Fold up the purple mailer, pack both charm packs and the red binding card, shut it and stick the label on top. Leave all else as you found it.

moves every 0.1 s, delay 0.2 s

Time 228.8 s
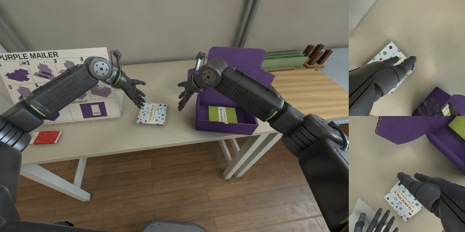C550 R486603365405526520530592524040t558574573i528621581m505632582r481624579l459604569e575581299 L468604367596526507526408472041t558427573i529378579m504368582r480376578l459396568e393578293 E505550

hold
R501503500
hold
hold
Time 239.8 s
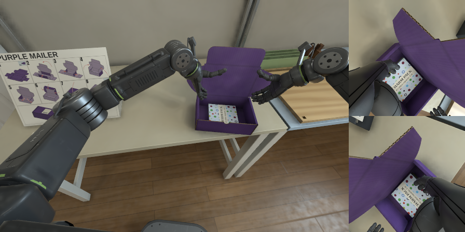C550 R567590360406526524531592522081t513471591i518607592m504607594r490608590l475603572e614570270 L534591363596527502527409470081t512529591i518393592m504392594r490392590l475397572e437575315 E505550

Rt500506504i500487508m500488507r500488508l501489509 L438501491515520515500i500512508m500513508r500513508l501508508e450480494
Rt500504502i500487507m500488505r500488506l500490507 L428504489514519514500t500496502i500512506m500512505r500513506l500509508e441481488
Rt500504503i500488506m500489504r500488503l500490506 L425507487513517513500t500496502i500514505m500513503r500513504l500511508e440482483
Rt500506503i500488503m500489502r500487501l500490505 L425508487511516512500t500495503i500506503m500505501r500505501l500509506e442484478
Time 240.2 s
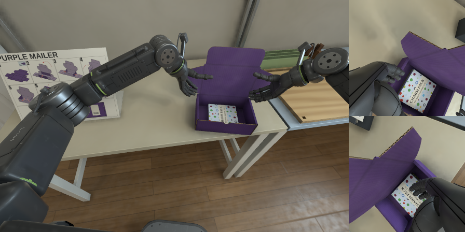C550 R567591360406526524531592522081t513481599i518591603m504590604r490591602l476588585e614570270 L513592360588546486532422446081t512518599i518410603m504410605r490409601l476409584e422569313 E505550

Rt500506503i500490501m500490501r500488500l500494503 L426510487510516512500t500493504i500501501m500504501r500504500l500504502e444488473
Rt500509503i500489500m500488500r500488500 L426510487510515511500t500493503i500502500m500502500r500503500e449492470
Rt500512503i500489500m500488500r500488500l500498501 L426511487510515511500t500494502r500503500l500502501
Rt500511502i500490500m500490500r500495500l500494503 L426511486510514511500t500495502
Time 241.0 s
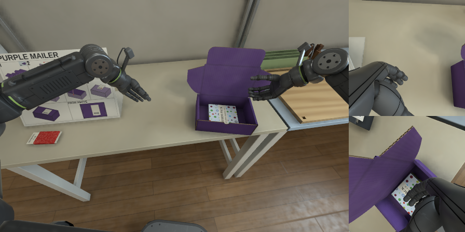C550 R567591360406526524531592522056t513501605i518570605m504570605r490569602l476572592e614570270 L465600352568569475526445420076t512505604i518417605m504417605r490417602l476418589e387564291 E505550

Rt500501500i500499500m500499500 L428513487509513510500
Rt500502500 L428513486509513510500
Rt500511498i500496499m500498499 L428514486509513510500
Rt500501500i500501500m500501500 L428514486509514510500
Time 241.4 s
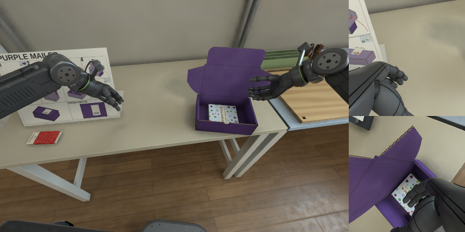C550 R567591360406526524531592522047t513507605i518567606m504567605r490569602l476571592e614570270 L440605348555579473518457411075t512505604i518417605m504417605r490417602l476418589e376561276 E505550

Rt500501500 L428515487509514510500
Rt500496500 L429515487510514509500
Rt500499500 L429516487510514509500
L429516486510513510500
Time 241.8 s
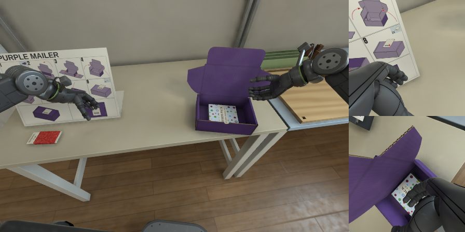C550 R567591360406526524531592522044t513511605i518568605m504568605r490569602l476571592e614570270 L414610344541588475507469405075t512505604i518417605m504417605r490417602l476418589e371557262 E505550

L429517486509512511500
L429518486510509512500
L430520487510506514500
L431522487512501516500
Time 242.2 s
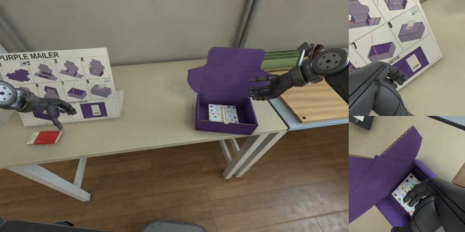C550 R567591360406526524531592522045t513510605i518568606m504568605r490569602l476571592e614570270 L389617339527594480496480402075t512505604i518417605m504417605r490417602l476418589e369554253 E505550

L434523487512496518500
L444522489512494517500e498497487
L459520492510494515500
L477513496507496510500
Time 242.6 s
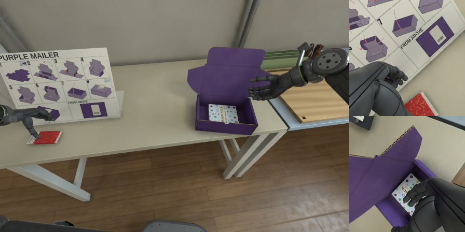C550 R567591360406526524531592522045t513511605i518568606m504568605r490569602l476571592e614570270 L366625336509599494500494400075t512505604i518417605m504417605r490417602l476418589e368551247 E505550

hold
L499501499
hold
hold
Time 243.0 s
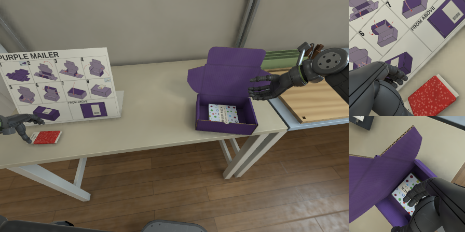C550 R567591360406526524531592522045t513511605i518568606m504568605r490569602l476571592e614570270 L359628335500600500504500400075t512505604i518417605m504417605r490417602l476418589e368551246 E505550

hold
hold
hold
L502499500
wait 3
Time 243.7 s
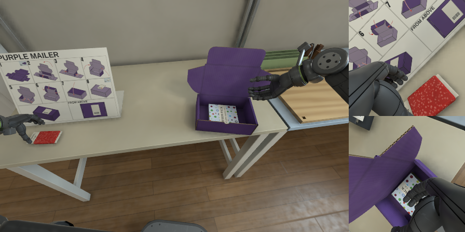C550 R567591360406526524531592522045t513511605i518568606m504568605r490569602l476571592e614570270 L360628335500600500504500400075t512505604i518417605m504417605r490417602l476418589e368551246 E505550

L502513500500499501500
L503526502
L503531502
L502525501t500497500i500504500m500503500r500503500l500503501
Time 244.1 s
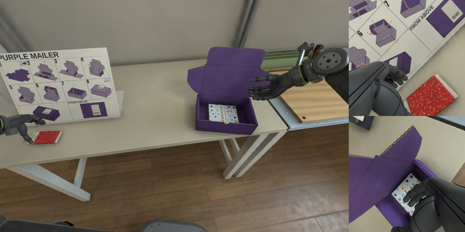C550 R567591360406526524531592522045t513511605i518568606m504568605r490569602l476571592e614570270 L360632336500600500505500400075t512505604i518417605m504417605r490417602l476418589e368552248 E505550

L500515499t500494500i500507500m500505500r500505500l500505502
L500508499m500505500r500506500l500505502
Lt500495500i500506500m500505500r500506500l500505501
Lt500495500i500507500m500505500r500505500l500505500
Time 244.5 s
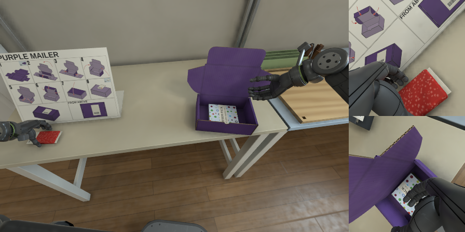C550 R567591360406526524531592522045t513511605i518568606m504568605r490569602l476571592e614570270 L360639336500600500505500400065t512500604i518423605m504421605r490421602l477424591e369555251 E505550

Lt500495500i500507500m500505500r500505500l500504500
Lt500495500i500506500m500505500r500505500l500501499
Lt501500500i500501500m500505500r500505500l499498498
L501498498m500505500r500501500l499497498
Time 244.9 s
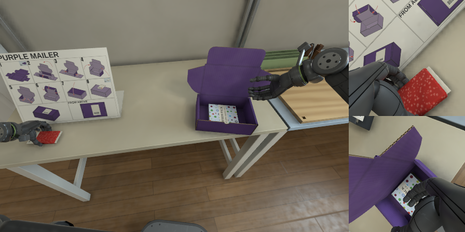C550 R567591360406526524531592522045t513511605i518568606m504568605r490569602l476571592e614570270 L360639336500600500505500400058t512497604i518428605m504426605r490427602l478432593e369555251 E505550

L500492498t500498500i500501500m499500500l499499498
L500485499t499488500i500505500m499500500r500501500l500501499
L500473499t500479499i500510500m500502500r500502500
L501466499t500475498i500512499m500505499r500503500
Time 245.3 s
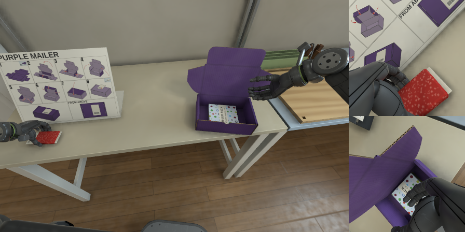C550 R567591360406526524531592522045t513511605i518568606m504568605r490569602l476571592e614570270 L360637336500600500505500400057t513498604i518428605m503428605r490428602l477431592e369554250 E505550

L501472499i500513499m501506499
L501484499i500514499m500507499r500504500l500501500
hold
hold
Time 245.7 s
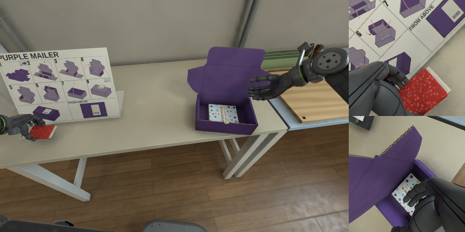C550 R567591360406526524531592522045t513511605i518568606m504568605r490569602l476571592e614570270 L360628336499600500505500400055t513495604i518428605m504428605r490428602l477432591e368551247 E505550

hold
L513492504
L528485508501501499500
L549481512501502499500
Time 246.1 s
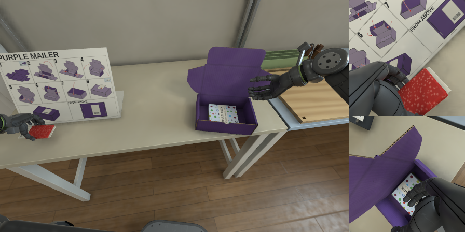C550 R567591360406526524531592522045t513511605i518568606m504568605r490569602l476571592e615570270 L361628336500600500505500400055t513496604i518429605m503428605r490428602l477432591e368551247 E505550

L564483511500503499500
L573485510500503499500
L577487509500503498500
L577488508500503498500
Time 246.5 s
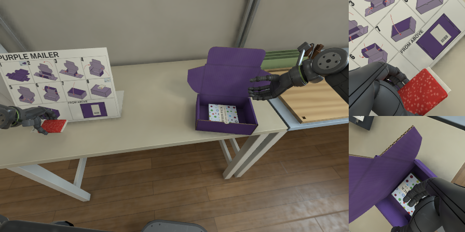C550 R567591360406526524531592522045t513511605i518568606m504568605r490569602l476571592e614570270 L381622341500600500502500400055t513496604i518429605m503428605r490428602l477432591e368551248 E505550

L577490507500503498500
L577491507500503499500
L578492506501503499500
L578493505e513523543
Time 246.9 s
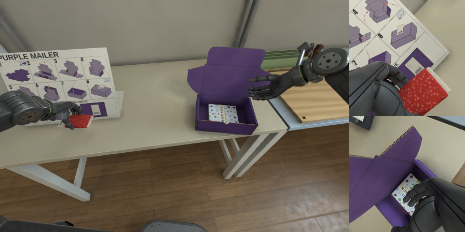C550 R567591360406526524531592522045t513511605i518568606m504568605r490569602l476571592e614570270 L407619344502600500499500400055t513496604i518429605m503428605r490428602l477432591e369556257 E505550

L578493505500503499500e518523548
L578493505e524523553
L578494504500503500500e531523556
L578495504e537523557
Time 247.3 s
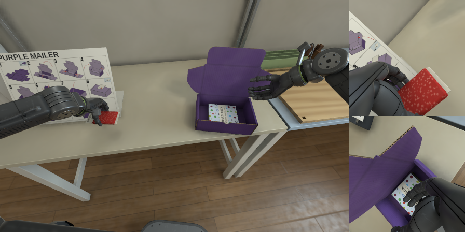C550 R567591360406526524531592522045t513511605i518568606m504568605r490569602l476571592e614570270 L437616346503600500496500400055t513496604i518429605m503428605r490428602l477432591e375564272 E505550

L578494503500503500500e544516558
L578494503e550503559
L578495502500502500500e555486559
L578496502501502501500e561474557
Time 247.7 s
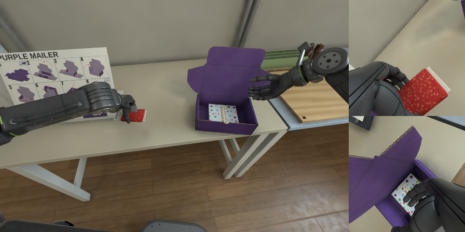C550 R567591360406526524531592522045t513511605i518568606m504568605r490569602l476571592e614570270 L461615347502600500493500400055t513496604i518429605m503428605r490428602l477432591e389570292 E505550

L577496502e568467552
L577496501500502501500e574461545
Re499499502 L575497500500501501500e577457536
L563498498500501501500e571461525
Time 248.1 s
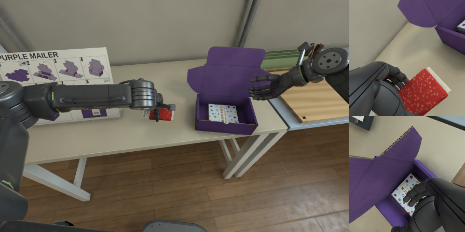C550 R567591360406526524531592522045t513511605i518568606m504568605r490569602l476571592e614570270 L488614348501600500492500400055t513496604i518429605m503428605r490428602l477432591e411560311 E505550

Re499501502 L548499497e557468515
L528499497e533480506
hold
hold
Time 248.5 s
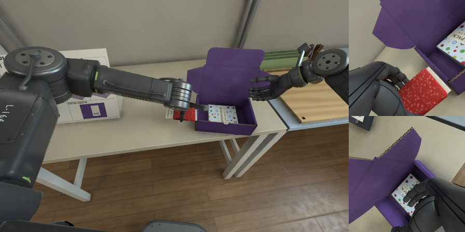C550 R567591360406526524531592522045t513511605i518568606m504568605r490569602l476571592e614570270 L506614348499600500491500400055t513496604i518429605m503428605r490428602l477432591e431548317 E505550

hold
hold
hold
Lt499477497i499513499m501506499
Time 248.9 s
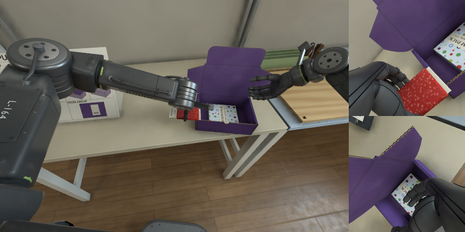C550 R567590360406526524531592522045t513511605i518568606m504568605r490569602l476571592e614570270 L507613348500600500491500400055t513496604i518429605m503428605r490428602l477432591e433547317 E505550

hold
L498500498
hold
hold
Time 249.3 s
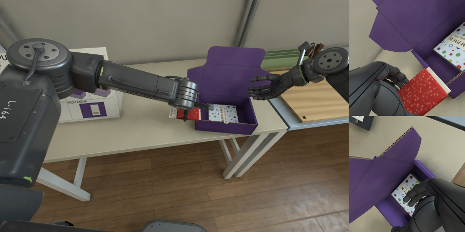C550 R567590360406526524531592522045t513511605i518568606m504568605r490569602l476571592e614570270 L507614348500600500491500400055t512496604i517429605m504428605r489428602l477432591e432547317 E505550

hold
B500499500
B503493500
B508481499
B514466498
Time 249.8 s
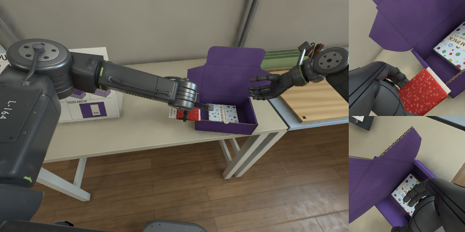C550 R567590360406526524531592522045t513511605i518568606m504568605r490569602l476571592e615570270 L508614348500600500491500400055t512496604i517429605m504428605r489428602l477432591e433547318 E505550

R505502501 L504500501500500501500 B519455498
B523447498
B524444497
B523446497
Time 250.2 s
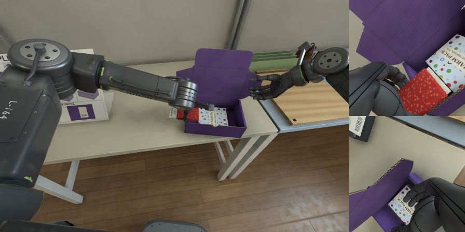C550 R567591360406526524531592522045t513511605i518568606m504568605r490569602l476571592e614570270 L508614348500600500491500400055t512496604i517429605m504428605r489428602l477432591e433547318 E505550

Lt501477498 B520452497
B516462498
B511474499
hold
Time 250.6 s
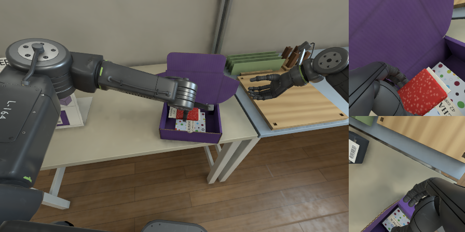C550 R566591360406526524531593522045t513511605i518568606m504568605r490569602l476571592e613570269 L506614348499600500491500400055t512496604i517429605m504428605r489428602l477432591e431547317 E505550

hold
hold
hold
hold
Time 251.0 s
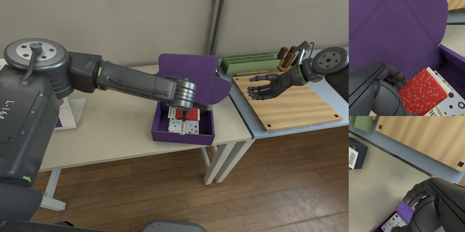C550 R566590360406526524531592522045t513511605i518568606m504568605r490569602l476571592e614570270 L507613348500600500491500400055t512496604i517429605m504428605r489428602l477432591e432547317 E505550

hold
hold
hold
hold
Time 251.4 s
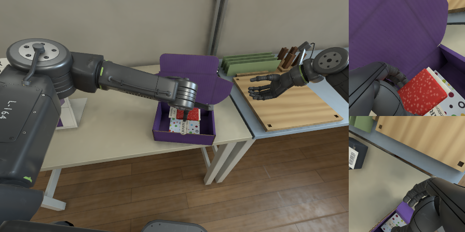C550 R567591360406526524531592522045t513511605i518568606m504568605r490569602l476571592e613570270 L507614348499600500491500400055t512496604i517429605m504428605r489428602l477432591e432547317 E505550

R499500505510494496500 L499509499t502466494i500519498m500509499r500505500e505501501
R500503513520487491500 L499520499t503461492i500521497m500511499r500506500e506500501
R497505521533479486500 L499533499t503460490i499523496m500512498l500501500e509509502
R493506526541474482500 L498539500e507517502
